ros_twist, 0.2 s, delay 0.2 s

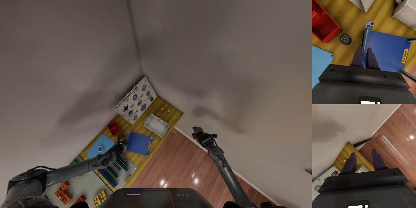R 316 -312 999, 36 -9 -93, -91 -26 -33, 48. L 246 256 891, 41 -10 -90, -24 -97 0, 16. Base. Head 0 69. Camera 216 0 1846, 36 0 -93, 0 -100 0

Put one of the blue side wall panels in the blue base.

right_twist: {linear: {x: 0.000, y: 0.000, z: 0.000}, angular: {x: 0.00, y: 0.00, z: 0.00}}
right_gripper: {position: 0.048}
left_twist: {linear: {x: -0.191, y: 0.067, z: 0.122}, angular: {x: 0.34, y: 0.16, z: 0.89}}
left_gripper: {position: 0.019}
cmd_vel: {linear: {x: 0.000, y: 0.000}, angular: {z: 0.00}}
head: {pan: 0.00, tilt: 0.00}
